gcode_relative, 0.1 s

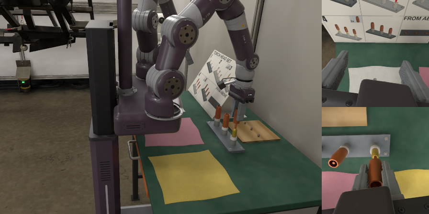R 373 -112 967, 0 0 -100, 20 -98 0, 25. L 295 366 1077, 47 3 -88, -12 -99 -9, 94. Base. Camera -97 -981 1414, 17 90 -41, 99 -16 4

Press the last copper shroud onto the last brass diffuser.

T1 G91 G1 X0.3 Y0.3 Z-1.5 A0.0 B0.0 C0.0 S0.0
